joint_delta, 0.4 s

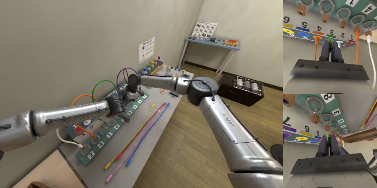R joints 91 29 -101 74 127 -64 -67, 617 -92 132, -11 57 -81, -98 -18 0, 12. L joints 107 8 -116 95 76 -87 127, 563 30 156, 44 38 -81, -64 77 1, 12. Torso joints 423. Base. Camera 232 -34 612, 62 -30 -73, -43 -90 0

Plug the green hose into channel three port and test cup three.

R484461502482487522522488 L486534474430491533454489 B500500500
